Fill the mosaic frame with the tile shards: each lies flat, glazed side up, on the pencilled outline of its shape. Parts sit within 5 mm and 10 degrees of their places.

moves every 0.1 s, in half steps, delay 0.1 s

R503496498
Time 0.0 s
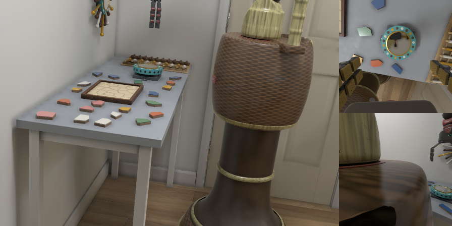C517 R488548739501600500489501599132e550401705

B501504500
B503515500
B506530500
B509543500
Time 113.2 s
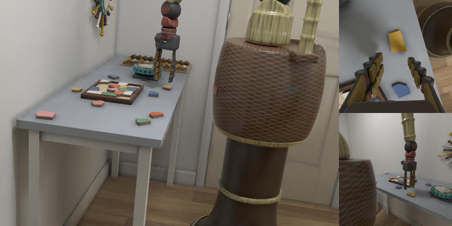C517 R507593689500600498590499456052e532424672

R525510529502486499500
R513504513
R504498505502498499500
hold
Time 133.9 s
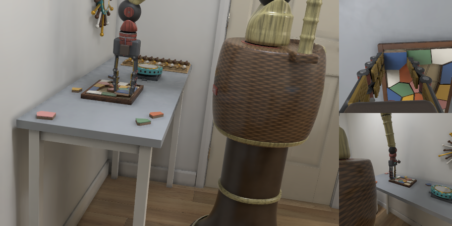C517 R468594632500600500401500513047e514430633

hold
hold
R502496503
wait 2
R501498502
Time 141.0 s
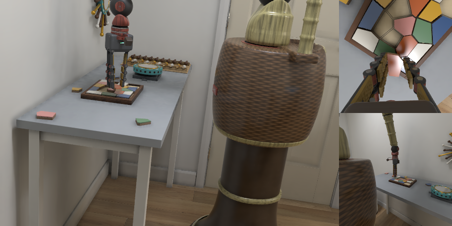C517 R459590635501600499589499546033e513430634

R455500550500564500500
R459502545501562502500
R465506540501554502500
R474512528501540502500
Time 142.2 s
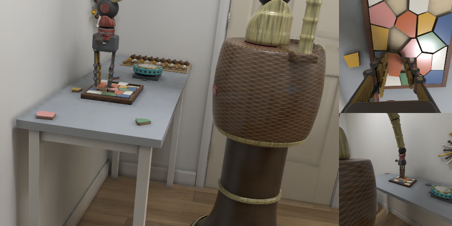C517 R447594649501600499599499487033e505438643

R503506500
R503510500
R500510500
R500508500500502500506
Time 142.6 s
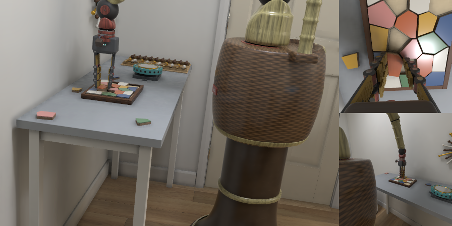C517 R447596649501600499599499487033e505439643

hold
R504500499
hold
R503496500
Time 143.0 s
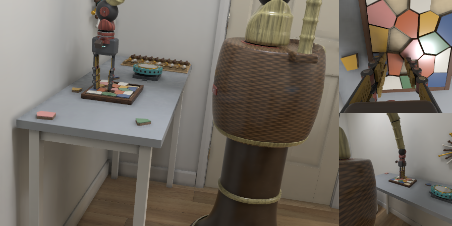C517 R446597649501600499599499486039e504440643

R502488499
R500478497500498500523
R496472485500490500500
R488474469500480500500
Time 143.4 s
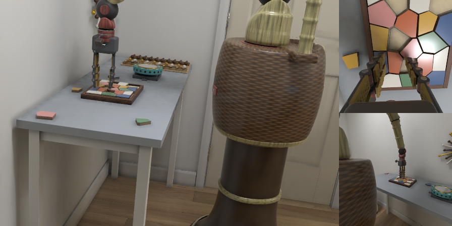C517 R446595648501600499599499487046e505439643

R476480443500464500500
R466486420500452500500
R460490404500442500500
R457492399498438501500
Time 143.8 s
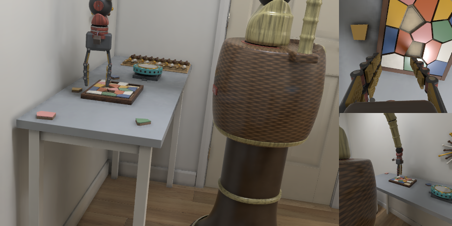C517 R441592635502600500599498515062e504438636

R457492396498436501500
R457494396498436501500
R457496396500436500500
R455498398498436501500
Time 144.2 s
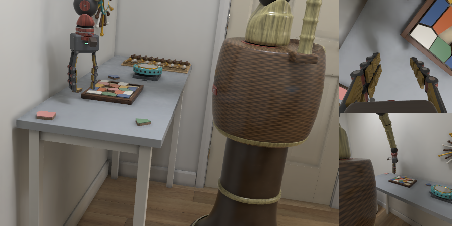C517 R431591613502600500581499558062e501442623

R457502399498436501500
R455504401498438501500
R457506399498438501500
R458506401498438501500
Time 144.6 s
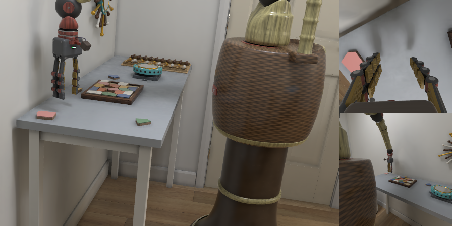C517 R422592592502600501547498588062e497451611

R461508408498440501500
R464508419498448501500
R474506441498462501500
R484504464498476501500
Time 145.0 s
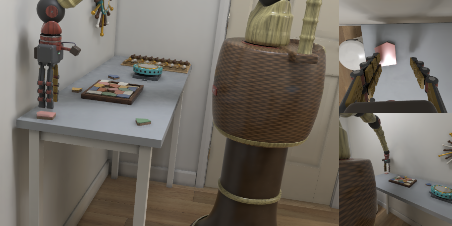C517 R413595573502600501508499600062e494462601

R495502487498488501500
R500496497
R504496502
hold
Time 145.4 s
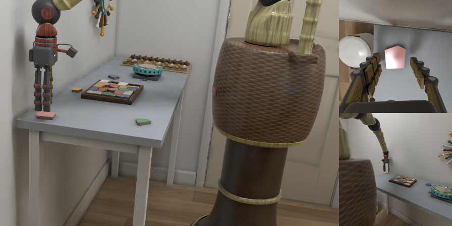C517 R412595569501600501500499600062e494466598

hold
hold
R501506502
R501516502
R502522503
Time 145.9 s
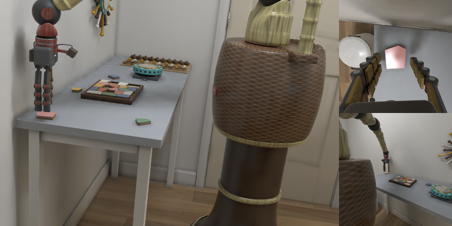C517 R412596569501600501500499600062e494467598

R501520502
R501512502
R504508502
hold
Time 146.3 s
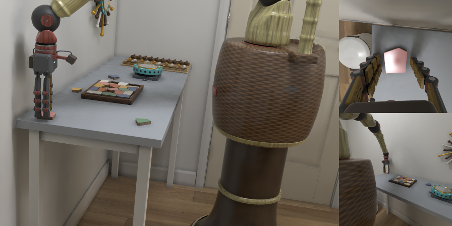C517 R412601569501600501500499600062e493471598

R502498503
R501496502498500501483
hold
hold
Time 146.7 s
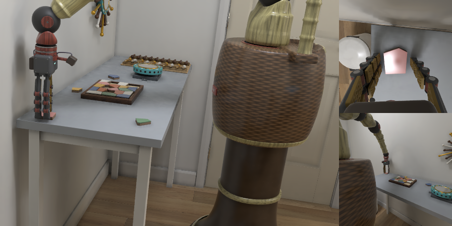C517 R412602569501600501500499600062e493471598

hold
hold
hold
R502492503
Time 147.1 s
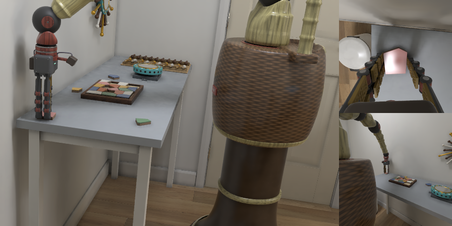C517 R412602569501600500500500600047e493471598

R502472503
R504452505500498500497
R510450515500494500500
R520466532500488500500
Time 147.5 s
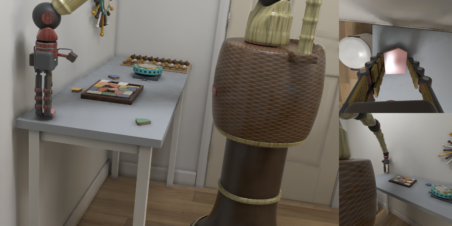C517 R412597569501600500500500600047e494467598

R533480555500480500500
R544488575500472500500
R553492591500466500500
R558492597500464497500
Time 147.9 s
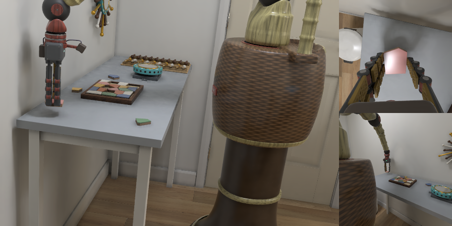C517 R418593580500600500486500599047e496457604

R560488600500462497500
R560488600500462500500
R560486600500462500500
R559486598502462499500
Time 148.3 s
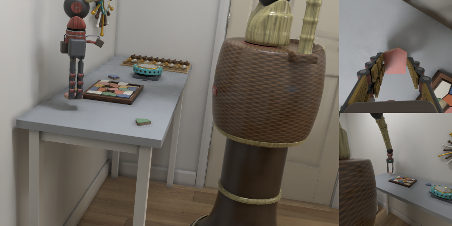C517 R430592600500600500460501592047e500445615

R559490598502462499500
R559496598502462499500
R558496600502462499500
R558496600502462499500
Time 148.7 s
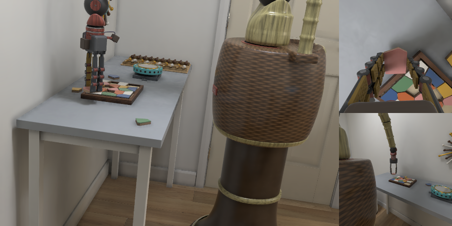C517 R442590620500600500436501577047e505437626

R560494600502462499500
R562496599500460500500
R559494598501460502500
R559494598502462499500
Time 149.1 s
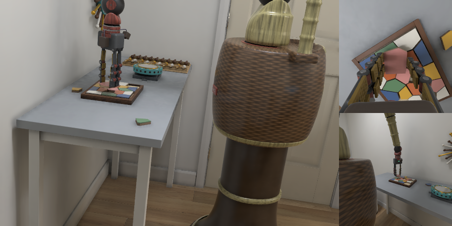C517 R454590641500600499417501556047e510432638

R558492600502462499500
R558496597502462499500
R555500589503466500500
R549504579503470500500
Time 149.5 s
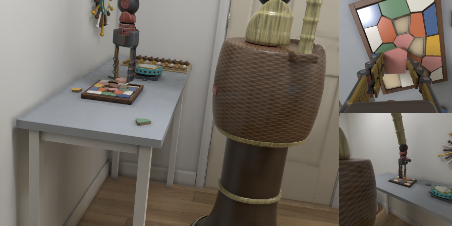C517 R466589661500600499405501531047e516429651

R536516558502476499500
R524524537502484499500
R511518517
hold
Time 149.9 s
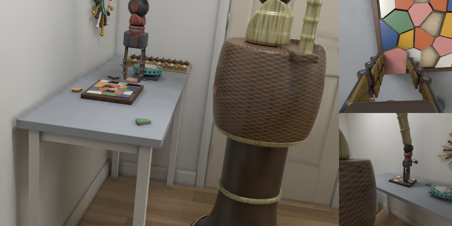C517 R474593674501600499401501514047e518430660

hold
hold
hold
hold
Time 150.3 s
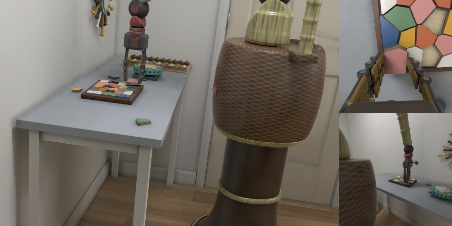C517 R474594675500600500401501514047e518431660

hold
R502496496
hold
hold
hold
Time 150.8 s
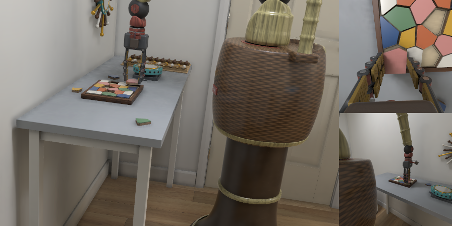C517 R474594675501600500401501514047e518431660

R502498499
R503502500500502500500
R503506500
R503510498
R503510498
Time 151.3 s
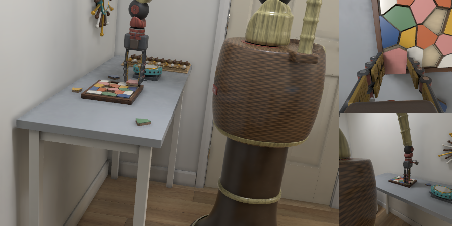C517 R474595675501600500401501515047e517431660

R503510498500500500507
R502504499
hold
hold
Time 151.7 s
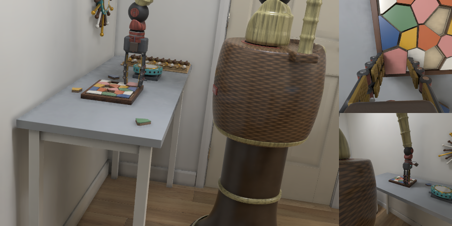C517 R474597675501600500401501515047e516433660

hold
hold
hold
R503486498
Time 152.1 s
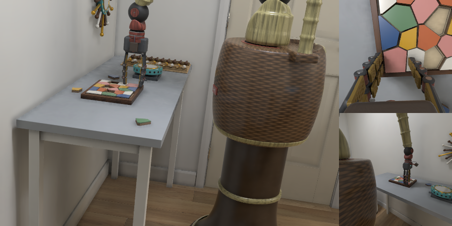C517 R474597675501600500401501515054e516433660

R503476495
R504470482501504502500
R507474464500508500500
R508480435500512500500
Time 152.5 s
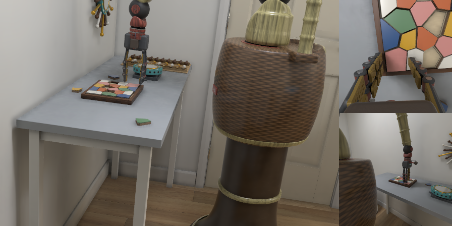C517 R474593673500600500401500516054e518430659

R511486413500518500500
R514492395500522500500
R515492386500524500500
R517494382500526500500
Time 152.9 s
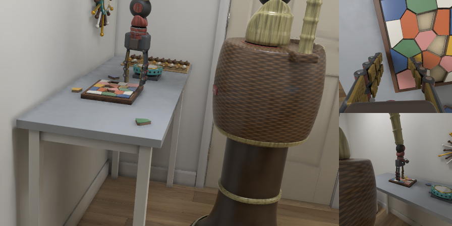C517 R476591654500600501404500530054e519427648

R516494384497526500500
R516498384497524500500
R514498385497524500500
R516500384497526500500
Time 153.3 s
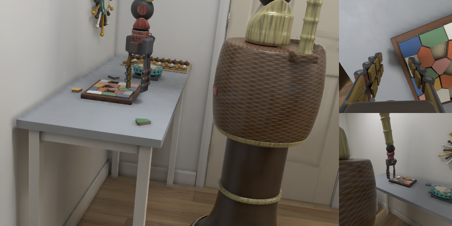C517 R479591630501600501411500546054e519425633

R517500385498526501500
R517502385498526501500
R517504385497524500500
R515506386497524500500
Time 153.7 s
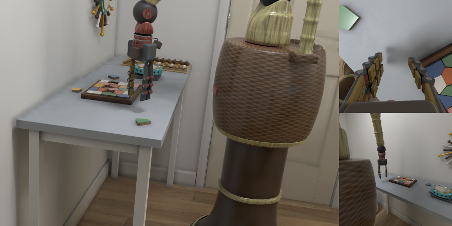C517 R483592606500600502422499562054e521425617

R514508388497524500500
R514508395497524500500
R513508406497522500500
R510508431497516500500
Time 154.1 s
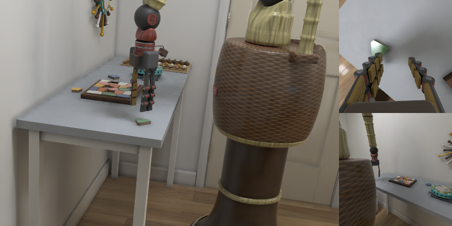C517 R486594584500600502434499575054e523428602

R505506458497510500500
R504502482
hold
hold
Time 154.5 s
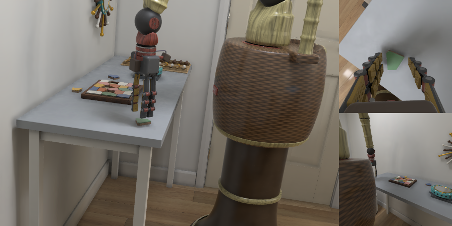C517 R487595575501600501438499579054e524430595

hold
hold
hold
R501498504
hold
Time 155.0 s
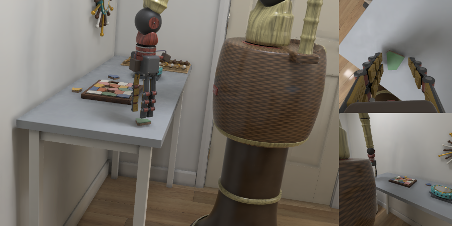C517 R487595575501600501438500579054e524430595

hold
hold
R501506502
R501516502
R503522500
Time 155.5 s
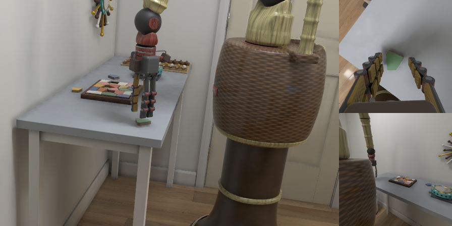C517 R486596576501600501438500579054e523431595

R503520500
R502514503
R502508503500500500486
hold
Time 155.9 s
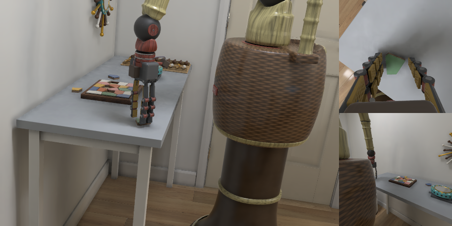C517 R486601575501600501438500579054e521434594

R501500502
hold
hold
hold
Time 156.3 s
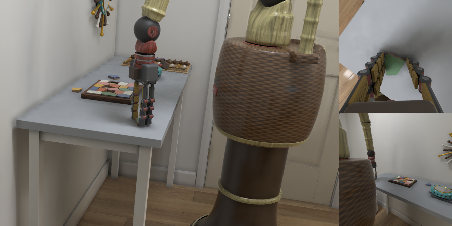C517 R487602576501600501438500579043e521435594

R501492502498500501497
R501474502
R501456504500502500500
R497456512500510500500
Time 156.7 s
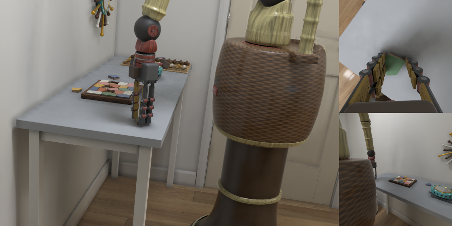C517 R486600575501600501438500579042e522434594

R493468526500520500500
R485482545500536500500
R475488563500552500500
R472492575500562500500
